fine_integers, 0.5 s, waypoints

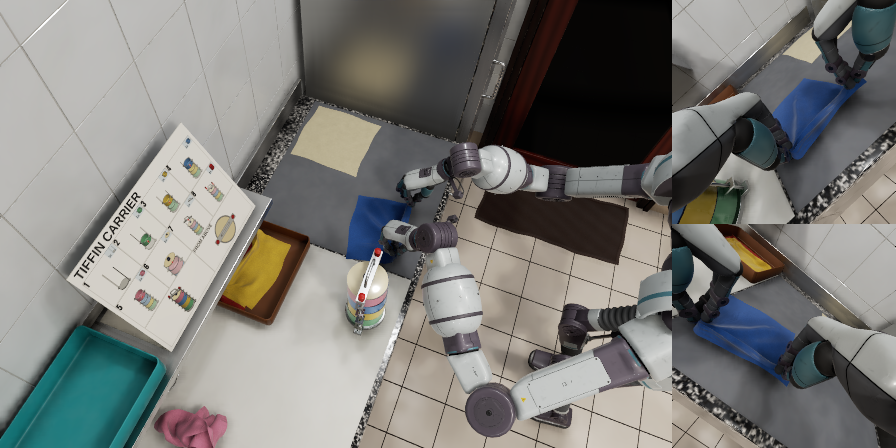R 765 -85 64, 0 1 -100, 99 16 0, 0, tips 16 61 150, 31 63 154, 6 77 153. L 761 97 58, 0 0 -100, -97 24 0, 0, tips 20 -48 153, 29 -64 155, 5 -62 155. Base. Camera 629 892 1519, 20 -47 -86, -92 -39 0
76485,-8529,6438,-20338,-23896,-56,0,1643,6146,14985,3118,6265,15393,552,7733,15260,76055,9732,5780,-19382,24701,49,0,1971,-4771,15327,2905,-6400,15513,541,-6194,15484,0,0,0

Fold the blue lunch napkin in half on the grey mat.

75810,-10279,10942,-20344,-23888,-39,0,2429,7469,14342,2882,4944,14745,570,7499,15162,75657,8176,10365,-19418,24794,11,0,2423,-7240,14381,2925,-4704,14824,652,-5359,15049,0,14,-1
